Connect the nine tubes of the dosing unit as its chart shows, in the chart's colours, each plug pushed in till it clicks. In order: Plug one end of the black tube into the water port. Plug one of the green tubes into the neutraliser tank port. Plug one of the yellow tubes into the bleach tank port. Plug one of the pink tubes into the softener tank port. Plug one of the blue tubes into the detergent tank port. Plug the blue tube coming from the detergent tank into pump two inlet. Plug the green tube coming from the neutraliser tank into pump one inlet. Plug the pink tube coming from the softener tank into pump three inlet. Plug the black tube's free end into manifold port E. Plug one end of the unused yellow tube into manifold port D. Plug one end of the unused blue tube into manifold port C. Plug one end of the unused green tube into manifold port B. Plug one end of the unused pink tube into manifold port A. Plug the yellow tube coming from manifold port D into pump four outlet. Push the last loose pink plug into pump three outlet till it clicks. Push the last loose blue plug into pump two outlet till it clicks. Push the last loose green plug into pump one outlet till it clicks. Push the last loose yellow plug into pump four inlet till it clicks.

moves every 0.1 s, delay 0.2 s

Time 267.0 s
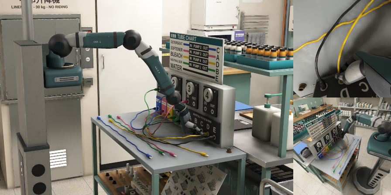C512 R567658759585542468477584549000t518537624i516552626m507545563e480538762

hold
hold
Ri508463478
R499500501t502530485i507468482m500500501
R497499502t499514494i502486493m500499505
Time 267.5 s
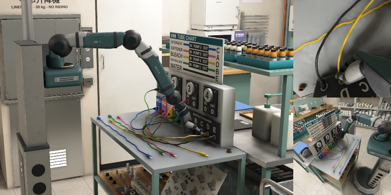C512 R567658759585542468477584549000t518538624i516552626m507545563e480538761

R492495506500499500500t498497499i500506499m500499509
R486490510t498491500i499512499m499501507
R478484507500499500500t498491500i499512499m499501504
R472480499501501500500t499493501i499509500m500500502
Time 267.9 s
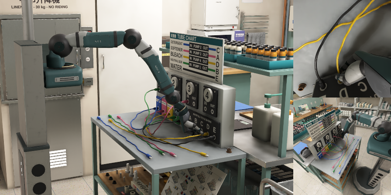C512 R565656761585542469477584549001t516534623i516557625m506544571e480535763

R465480488504507499500t499498501i499503501
R459481479508515498500m500500501
R459487476513523496500t500501500m500500501
R464494476518529495500i500499500
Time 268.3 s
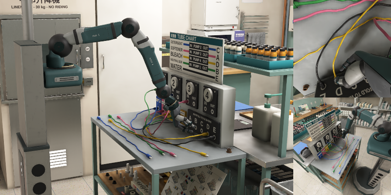C512 R550648757582543463483581556012t515528625i515566626m506544573e477520761

R467498476520532495500m500499501
R469498475521532494500
R468498475521531493500
R468498476521531493500
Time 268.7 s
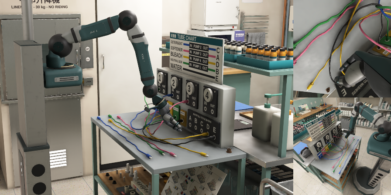C512 R534646745562552441524559577011t515529624i515565626m506543574e475514756

R469498476521531493500
R470498475521531492500
R470497474521531491500
R469499474521530491500
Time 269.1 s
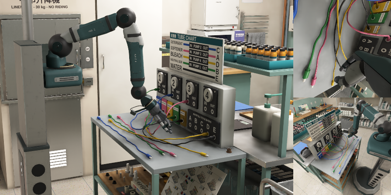C512 R521645736543564436558534574011t515529624i515565626m506543574e474512748

R468504474519528491500
R467511474517526492500
R469519475512521494500
R473524478507515496500
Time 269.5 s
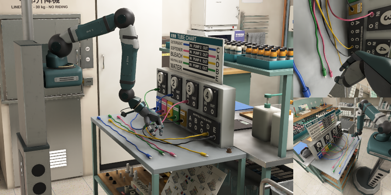C512 R508647726526578443587507549011t515529624i515565626m506543574e473514739

R480523484503509498500
R487518489501505499500
R493510494
hold
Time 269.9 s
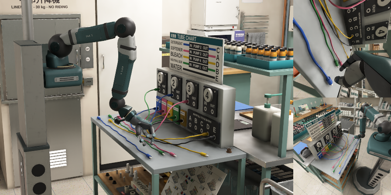C512 R499657719521581445593500536011t515529624i515565626m506543574e474524731

hold
hold
R501506496499500500500
R503513492499501500500
R504518489499502499500
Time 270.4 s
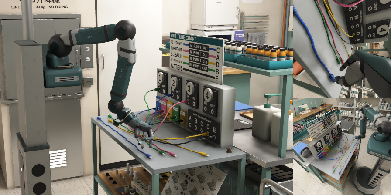C512 R498658718521580444594501535011t515529624i515565626m506543574e474526730

R504517488
R502514491499501500500
R501509494499501500500
R502507495
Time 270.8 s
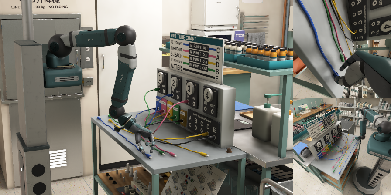C512 R500665714520579443594500533011t515529624i515565626m506543574e475533727

R502506496
hold
Rt501500500
hold
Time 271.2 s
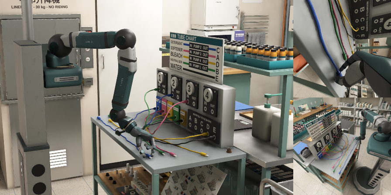C512 R500667712520579442595500532010t514529624i515564625m506543574e475535726

hold
Rt501505500i501495500
hold
Rt501505500i501494500
R499504498t501505500i501493500
Rt500505500i501493500
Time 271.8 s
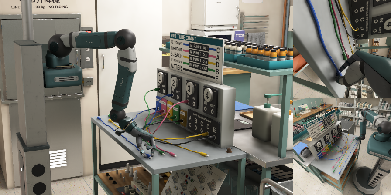C512 R501666712520579442595500533006t515532624i515563626m506543574e475535726

Rt501505499i501493498
Rt502515495i503482493m500500498
Rt503525489i505473487m500500497
R498504499t503527488i506470486m500500497
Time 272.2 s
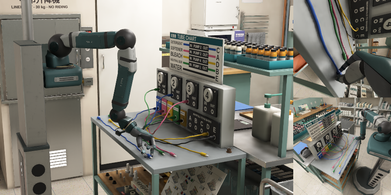C512 R501666712521579442595499532003t515535625i515561626m506543574e475535726

R498503499t503527488i506469486m500500497
R498502499m500500497
R498501499m500500497
R498499499m500500497
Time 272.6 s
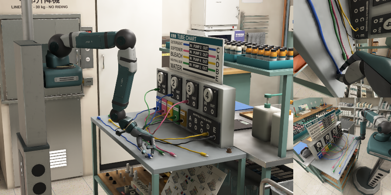C512 R501666712520579442595499532001t515536624i515561626m506544570e475535726

R499498499
R500497500t503524490i506472487m500500497
R500496500t502516494i504479492m500500497
R499496500t501512496i503484494m500500497
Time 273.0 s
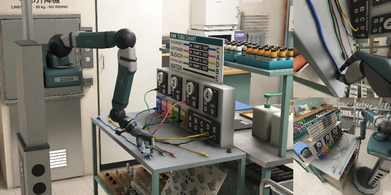C512 R501666712520579442595500532001t515536624i515560626m507544567e475534726

hold
Rm500501498
Ri502485495
hold
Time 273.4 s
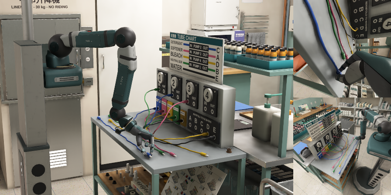C512 R500665712519579442595500532003t515534624i516559626m507544564e474533726

R500495501
R500485502
R501474505499497501500
R504466509496493503500
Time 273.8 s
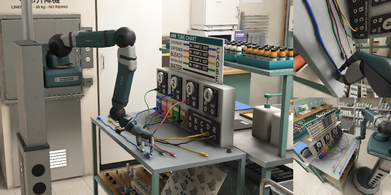C512 R500662712520579442595500533003t515534624i516560626m507545563e474530727

R509465515492487506500
R515469522488481508500
R520477527485475510500
R523485530483472511500
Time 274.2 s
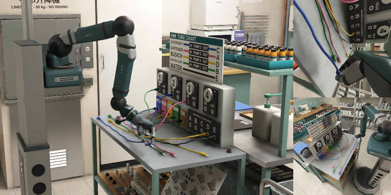C512 R503650717523575439589509545003t515534624i516560626m507545563e472515733

R525490531481470511500t502517494i502482493
R525491531481469511500t503520493i503479492
R525491531481469510500t503522491i504477490
R525491532482469509500t504525490i505474489
